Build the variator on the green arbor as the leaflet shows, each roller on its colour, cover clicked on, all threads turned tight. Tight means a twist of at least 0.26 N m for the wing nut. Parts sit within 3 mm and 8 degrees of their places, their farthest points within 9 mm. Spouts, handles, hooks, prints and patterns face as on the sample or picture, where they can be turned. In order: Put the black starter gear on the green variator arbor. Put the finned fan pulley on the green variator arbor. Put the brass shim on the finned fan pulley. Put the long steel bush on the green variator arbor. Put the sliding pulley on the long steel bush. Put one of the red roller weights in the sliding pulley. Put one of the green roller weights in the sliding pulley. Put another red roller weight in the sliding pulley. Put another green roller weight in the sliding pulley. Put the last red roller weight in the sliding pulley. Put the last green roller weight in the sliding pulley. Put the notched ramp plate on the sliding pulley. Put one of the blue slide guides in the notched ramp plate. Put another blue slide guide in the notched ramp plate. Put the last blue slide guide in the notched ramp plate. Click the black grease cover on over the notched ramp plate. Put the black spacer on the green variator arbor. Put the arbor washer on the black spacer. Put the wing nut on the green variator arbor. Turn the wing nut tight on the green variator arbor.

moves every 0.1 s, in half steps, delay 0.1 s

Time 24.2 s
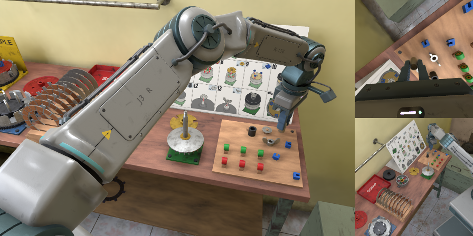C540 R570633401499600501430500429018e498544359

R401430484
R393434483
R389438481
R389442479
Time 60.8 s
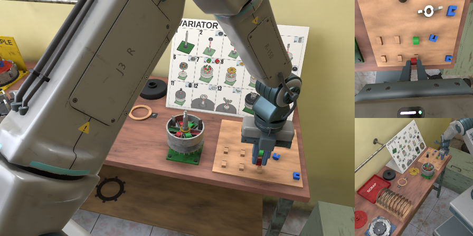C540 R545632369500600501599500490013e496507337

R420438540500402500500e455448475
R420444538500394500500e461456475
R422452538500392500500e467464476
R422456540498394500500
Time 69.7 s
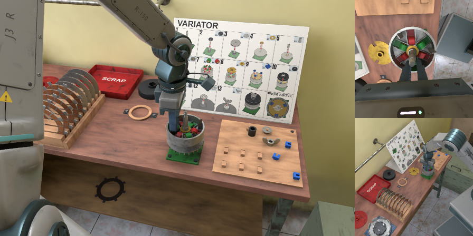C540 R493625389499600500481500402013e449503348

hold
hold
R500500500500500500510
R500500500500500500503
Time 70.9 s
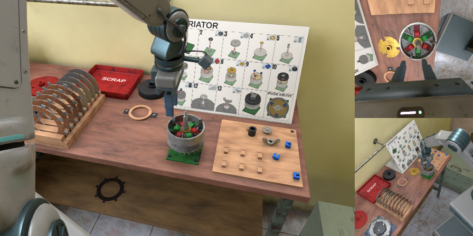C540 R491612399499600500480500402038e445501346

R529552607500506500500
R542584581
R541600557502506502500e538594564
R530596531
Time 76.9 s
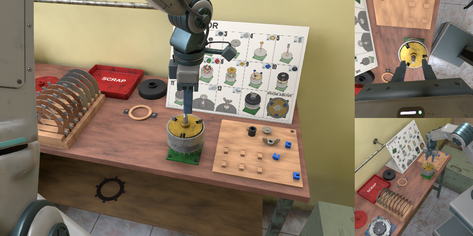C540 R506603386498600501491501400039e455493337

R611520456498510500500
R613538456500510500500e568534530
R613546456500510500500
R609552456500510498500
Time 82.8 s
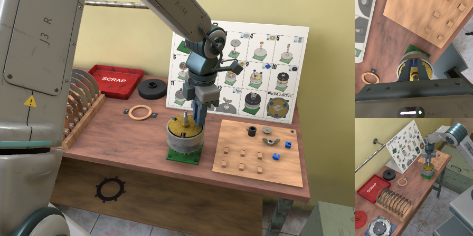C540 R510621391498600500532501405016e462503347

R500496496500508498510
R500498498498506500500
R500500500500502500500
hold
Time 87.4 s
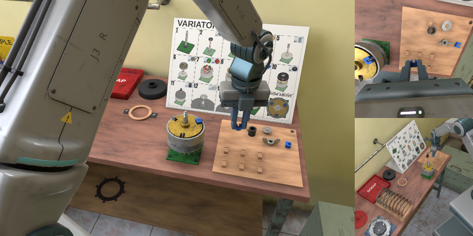C540 R530619388500600501599500511016e483501339

R395464547500428502500
R392470543500434500500
R393480529500442500500
R397492515500454500500
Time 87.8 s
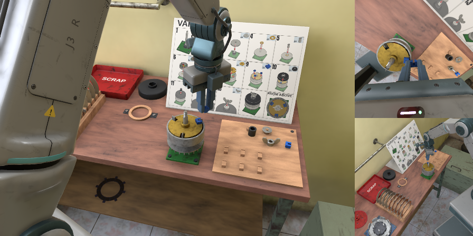C540 R508612397500600501582500558016e474496337

R423510495500470502500
R452520484500486502500
R478518487500496500500
R493508493
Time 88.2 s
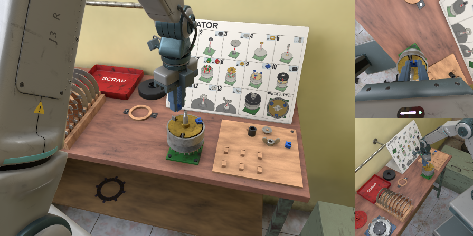C540 R494614395499600501569500572016e470494335

R500502498500500500500
R502500500
R500502500
R498512500500498500500
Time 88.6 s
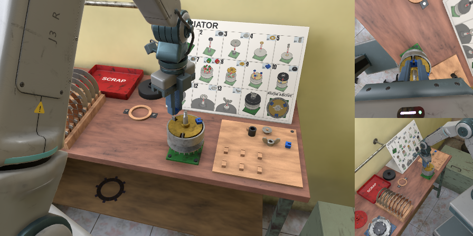C540 R493614395499600501569500572016e470494336

R498526498498494500500
R500530498496496497500
R502528500493498493500
R500526500
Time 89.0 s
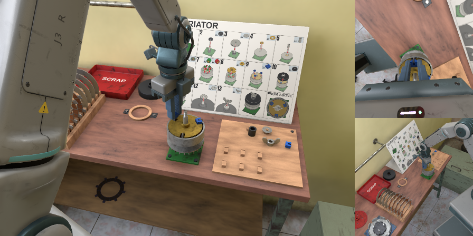C540 R493619395501600499568501574016e470497339

R500526500
R500520500
hold
hold
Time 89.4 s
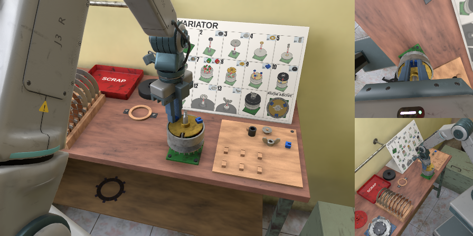C540 R493621395503600497567500574016e469498341

R500506500505502505500
R502496500507504509500
R502494500507506507500
R502496500502506502510
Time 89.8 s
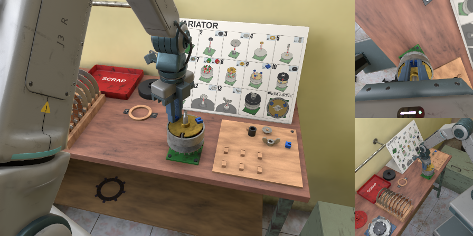C540 R493621395499600500569501573016e472497339

hold
R500496502
R500482504
R505468509
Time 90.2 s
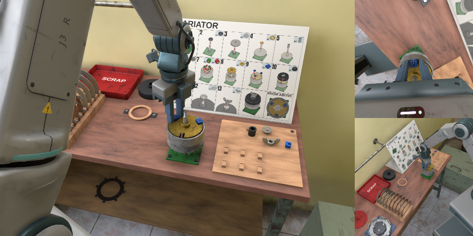C540 R493620395499600500570501571026e472497338

R524466529500498500500
R546478547500496500500
R574492543500492500500e533530524
R595502523500488500500e547532518
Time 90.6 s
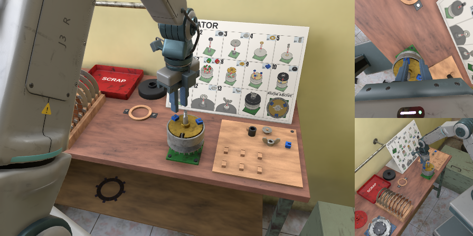C540 R500614402499600500569501573026e475500340

R612510492500484500500e559528505
R615518470500482500500
R614524460502482500500
R612526458502480500500
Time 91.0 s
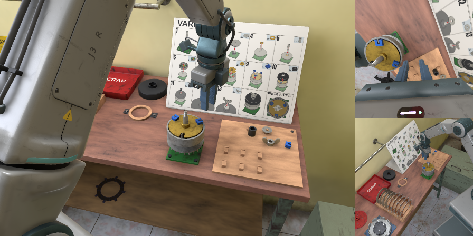C540 R522617400499600500560501580026e488505340

R614530462500480500500
R615530466500480498500
R613534472500480498500
R614536476500482500500
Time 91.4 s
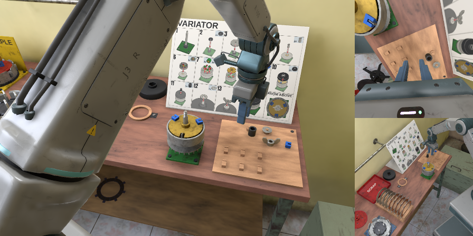C540 R546623393499600501548500588026e503513337

R615540482500486500500
R609540487502488500500
R586538491502492498500
R560534493
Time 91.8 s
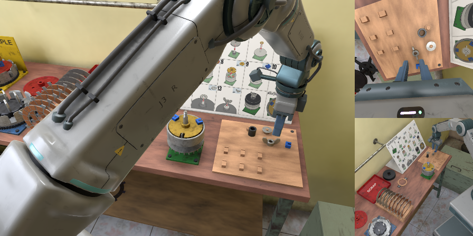C540 R569631389498600501539500592026e517528336

R528520499
R510506499500498500500
R500498500
hold
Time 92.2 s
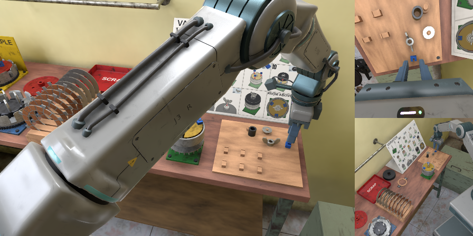C540 R575634389499600501537499593026e519532336

hold
hold
R500516502
R500530502
R498538500
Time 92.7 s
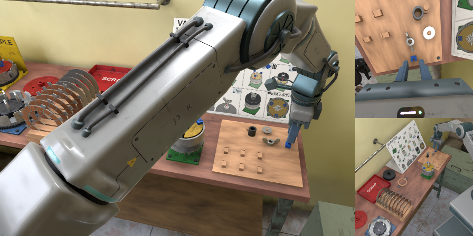C540 R575637389499600501537499593026e520534336

R500530500e499516508
R500522500
R500512500500502498482
R500504500
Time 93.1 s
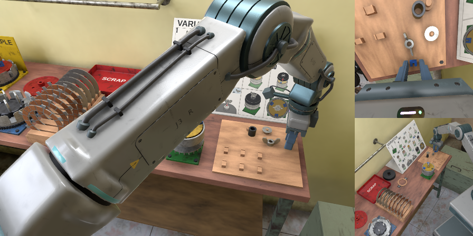C540 R575642389499600501537499593026e520537338

R500502500500500500500
R500502500
hold
hold
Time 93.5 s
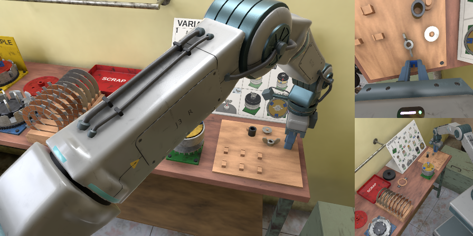C540 R575643389499600501538499593016e520537338

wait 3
R500476500
R494448499500502500500
R473418497502514500500
R447410494500530500500
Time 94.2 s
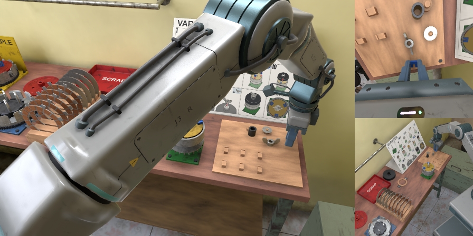C540 R574636389500600501539499592016e517529336

R418414492500546500500
R396430489498560500500
R383444484498570500500
R379456485498578502500
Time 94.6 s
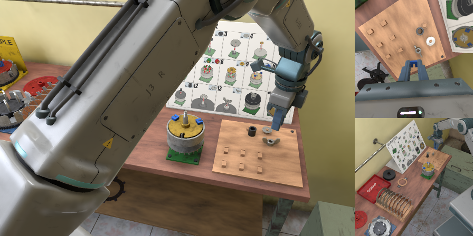C540 R556620387500600501569499573016e501509335

R375466485500582502500
R373472485500582502500e399442498
R371478486500578500500e399450496
R371486486498574500500
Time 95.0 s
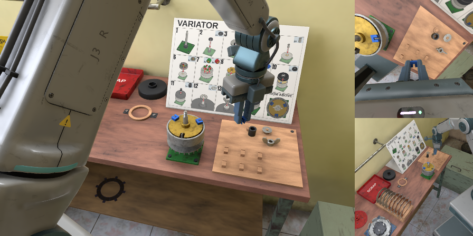C540 R530613383500600501597500524016e481496333

R371494486498566502500
R377502485500556502500
R402514488500538500500
R433522492500520500500
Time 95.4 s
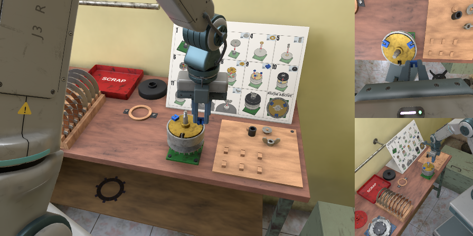C540 R504612380500600501598500480016e466490331

R468518498
R490506499
hold
hold
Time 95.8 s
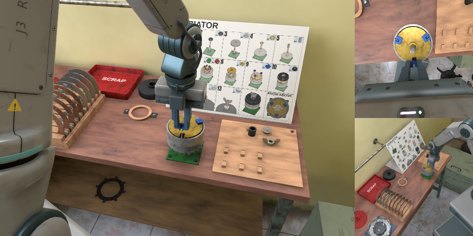C540 R498615379500600501597500475016e464490331

R500514500
R502526498
R502532498504500500500
R500528500510500499500
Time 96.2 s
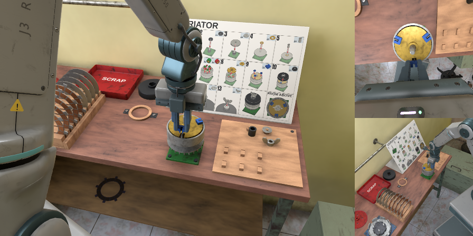C540 R498618379500600501597501475016e465492333

R500526500
R500526500
R500518500
R500518500
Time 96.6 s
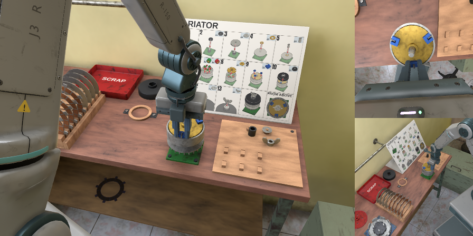C540 R498622379500600506597501475016e467492334

hold
hold
R500508500492500503500
R500498500488500503510
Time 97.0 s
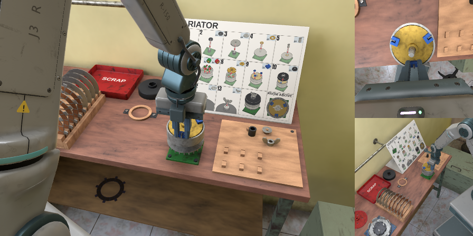C540 R498622379500600504597501475016e467492334

R500496500490500501500
R500498500496500500500
hold
R502494500
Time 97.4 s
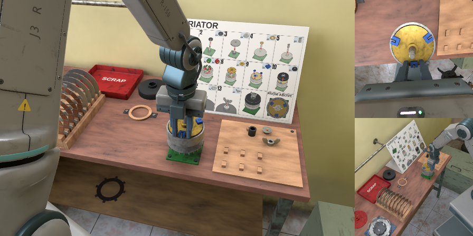C540 R498621379499600500597501475026e466493335

R500470500
R500444502
R499428504
R496428513
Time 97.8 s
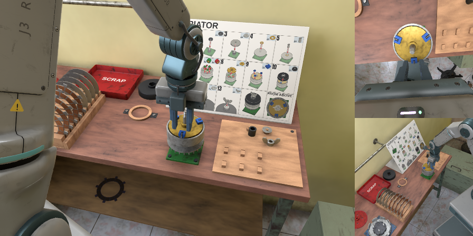C540 R498612379499600500597501475026e464489330

R486448546502500500500
R476472582504500500500e477514527
R467498609506500497500e478532553
R462514619508500497521e481542561
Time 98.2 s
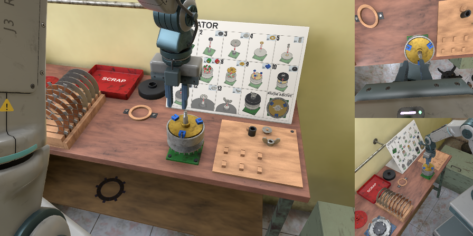C540 R494605394500600503597501475026e460490333

R460526620510500497500e484550564
R460532620512500497500e482554565
R454536620514500496500e480556563
R452538619516500498500e479560561
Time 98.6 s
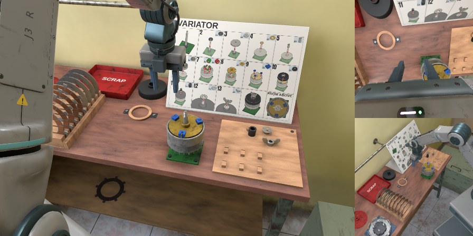C540 R485610419502600510597501475047e456501346

R452542615514500498500
R454544615514500496500
R454546615514500496500
R458548614514500496500
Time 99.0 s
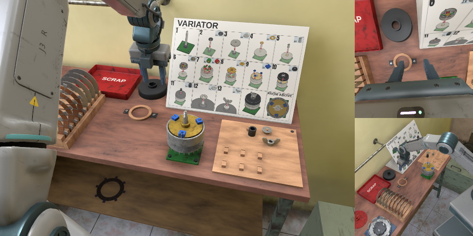C540 R475619442504598518597501475047e451517358

R468552613512500497500
R481552609510500497500
R501546589
R518536562504500500500
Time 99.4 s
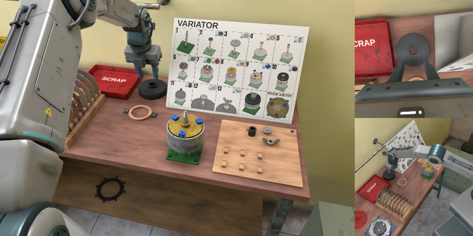C540 R470629463505597524597501474047e451539369

R518520532
R507508511
hold
hold
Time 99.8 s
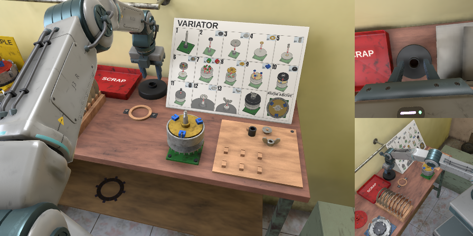C540 R472632467505597525597501474047e453546371

R502516500
R500532500502498500500
R500540500
R500532500
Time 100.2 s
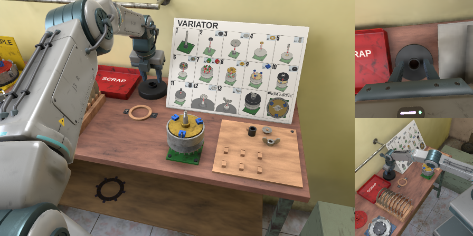C540 R472637468505597525597501475047e453549372

R500520500
R500512500500500502476
R500504500
R502504498
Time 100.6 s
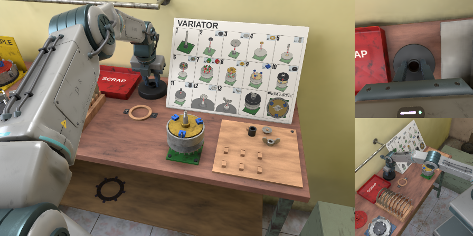C540 R472640468505597526597502475032e454551372

hold
hold
R493480493
R484452482
R471424459
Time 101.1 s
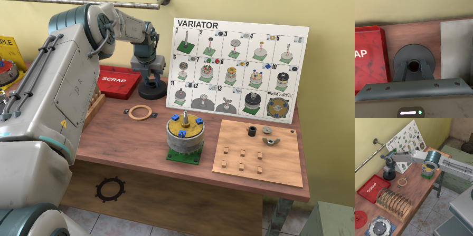C540 R471638467504597526597502475032e453545371

R467416431
R487416413
R515420406
R543428404e506396435
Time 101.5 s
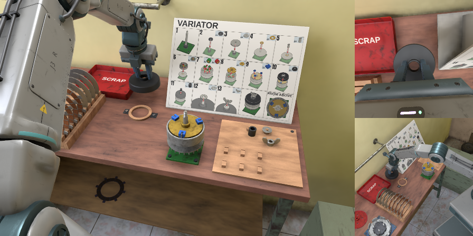C540 R467621453505596526597502476032e448519360

R559436404
R567442403
R571448403
R570452401
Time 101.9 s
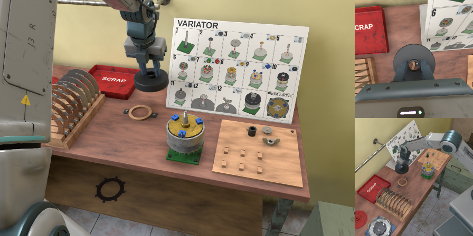C540 R479608433505596526597502476032e453501346

R566458397
R561464392
R555470388500500500500
R551478387
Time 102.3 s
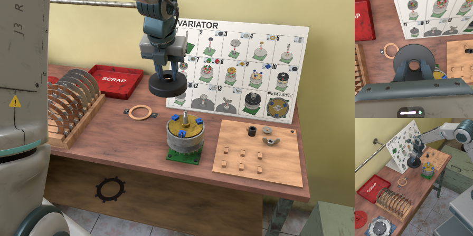C540 R492600411505596526597502476032e460489330

R545490392
R534510415
R521524445
R509520475
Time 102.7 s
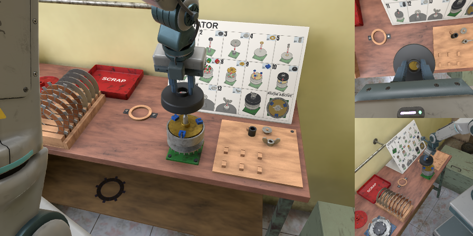C540 R500599392505596527597501476032e464483320

hold
hold
hold
R502530500
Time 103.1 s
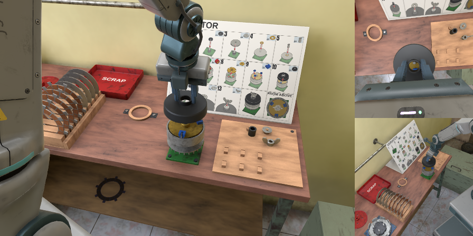C540 R501601390505596526597501476032e464484320

R500558500
R500568500
R500556500
R500542500
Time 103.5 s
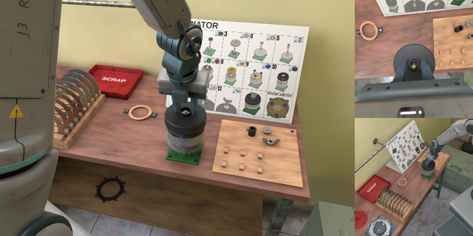C540 R501613390505596526597501476032e469488326

R500532500
R500516500
hold
hold
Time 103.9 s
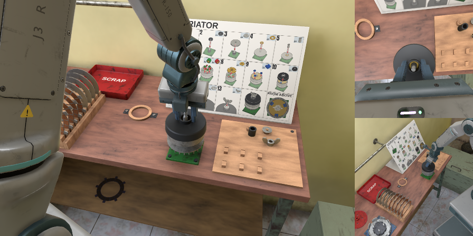C540 R501616390506596526597501476032e471490329

R500504500
R500506500
R500512502
R500520502
R500528502
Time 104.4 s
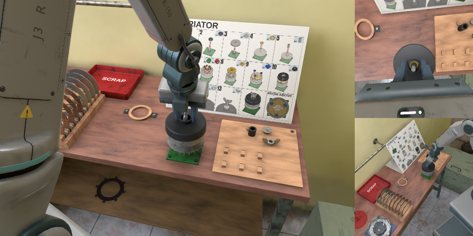C540 R501616390506596527597501476032e471490329

R500534504
R500536504
R500532504
R500522502
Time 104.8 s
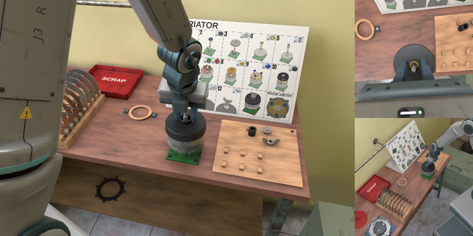C540 R501617390505596527597501476032e471490329

R500512500
R500506500
R500504500
R500502500
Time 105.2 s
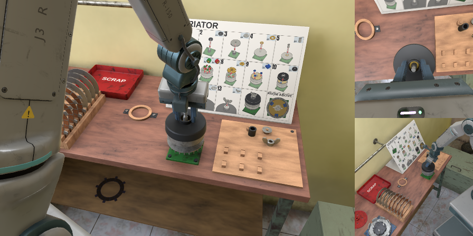C540 R501617390505596527597501476032e471490328

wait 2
R500500498
R500500498498500500516
hold
R500500500
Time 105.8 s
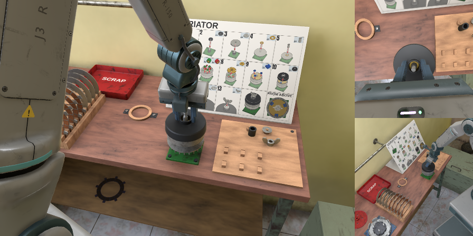C540 R501617390505596526597501476048e471490329

hold
R500494500
R500472500
R502450504
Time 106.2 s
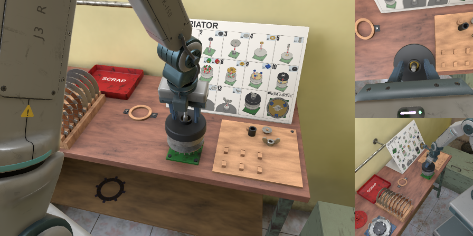C540 R501616390505597526597501476048e470489327

R508448519e476488489
R521462536498496500500
R553484540492486501500
R588504531488478501486
